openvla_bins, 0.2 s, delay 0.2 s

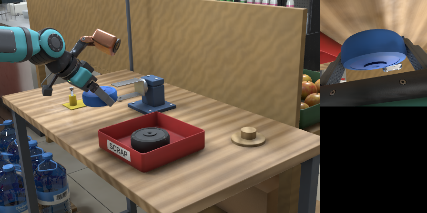R -172 -27 1258, 56 57 60, -58 -25 78, 98. Camera 481, -4 -94 -34

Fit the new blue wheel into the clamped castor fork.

128 128 132 128 128 128 203
